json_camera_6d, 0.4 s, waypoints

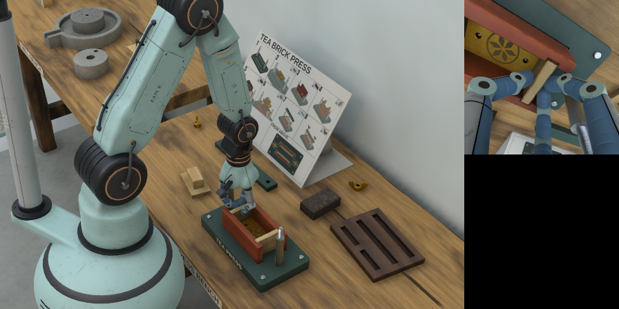R 20 131 1689, 3 79 61, -54 -50 67, 11, tips 0 -19 146, 7 8 143, -8 8 143. Base. Camera 2060, -1 -77 -63
{"arm": {"position": [0.020, 0.131, 1.689], "rotation": [-0.838, 0.353, -0.416, -0.545, -0.502, 0.672], "gripper": 0.011, "thumb": [0.000, -0.019, 0.146], "index": [0.007, 0.008, 0.143], "middle": [-0.008, 0.008, 0.143]}, "base": [0.000, 0.000, 0.000]}

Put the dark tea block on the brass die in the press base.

{"arm": {"position": [0.025, 0.108, 1.666], "rotation": [-0.851, 0.350, -0.391, -0.523, -0.513, 0.680], "gripper": 0.077, "thumb": [0.000, -0.047, 0.146], "index": [0.039, 0.023, 0.147], "middle": [-0.040, 0.023, 0.147]}, "base": [0.000, 0.000, 0.000]}
